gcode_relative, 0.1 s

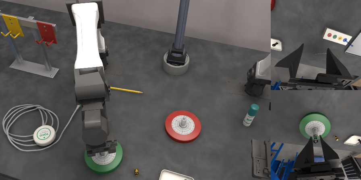R 432 -167 72, 21 9 -97, -39 92 0, 25. L 397 295 111, -3 -3 -100, 0 100 -3, 75. Camera 814 34 827, -62 -15 -77, -22 97 -2

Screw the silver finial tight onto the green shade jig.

T1 G91 G1 X1.6 Y-0.4 Z1.8 A0.2 B-0.4 C12.7 S24.6
